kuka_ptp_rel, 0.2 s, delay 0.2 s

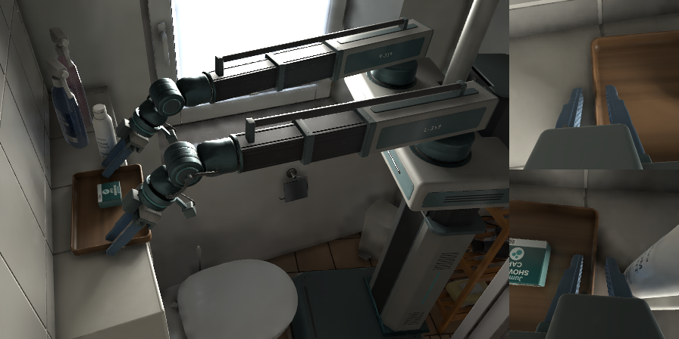R joints -22 147 150 -10 -49 15, 855 118 417, 66 12 -74, 18 -98 1, 26. L joints 14 113 113 3 -49 -4, 813 352 416, 65 13 -75, 19 -98 0, 26. Torso joints 912. Camera 614 931 1126, -11 -74 -67, -99 11 4

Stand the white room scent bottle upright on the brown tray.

R: PTP_REL {A1 -0.39, A2 -12.7, A3 -12.7, A4 -2.84, A5 5.94, A6 2.48}
R: GRIP(29.4)
L: PTP_REL {A1 0.68, A2 -11.7, A3 -11.7, A4 1.57, A5 5.34, A6 -1.53}
L: GRIP(33.5)
